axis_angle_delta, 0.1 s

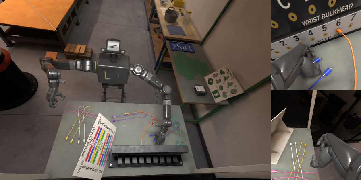R 370 -366 1169, 17 31 -94, 87 -50 -1, 25, tips 16 19 106, 16 74 108, 6 44 74, -10 40 66, -21 39 60. L 560 422 860, 2 -36 -93, -100 -6 0, 16, tips 17 -25 107, 17 -69 107, 7 -44 74, -10 -40 66, -21 -40 59. Base. Camera 819 49 2057, -56 14 -81, 3 99 15

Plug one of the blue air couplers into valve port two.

right position: 0.0 0.0 0.0; rotation: 0.47 0.88 0.09 0.1; gripper: 2.5; thumb: 0.1 0.0 0.0; index: 0.0 0.0 0.0; middle: 0.0 0.0 0.0; ring: 0.0 0.0 0.0; little: 0.0 0.0 -0.1
left position: 0.0 -0.1 -1.0; rotation: 0.04 -0.95 -0.32 0.1; gripper: 1.6; thumb: 0.0 0.0 0.0; index: 0.0 0.0 0.0; middle: 0.0 0.0 0.0; ring: 0.0 0.0 0.0; little: 0.0 0.0 0.0
base: 0.0 0.0 0.0
